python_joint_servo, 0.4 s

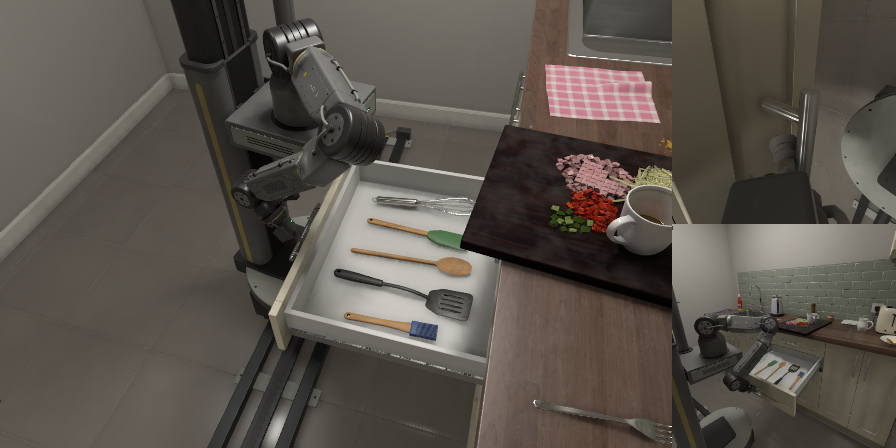R joints 36 89 -38 133 127 97 -114, 177 -228 649, 67 1 -74, -68 -37 -63, 40. Torso joints 451. Base. Camera 676 -882 1583, -36 58 -73, 88 47 -6
arm.servo_j([0.637, 1.548, -0.670, 2.330, 2.223, 1.686, -1.987])
arm.gripper.move(0.040)
torso.move(0.451)
base.move(0.000, 0.000, 0.000)

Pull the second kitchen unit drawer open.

arm.servo_j([0.608, 1.485, -0.760, 2.400, 2.137, 1.721, -1.962])
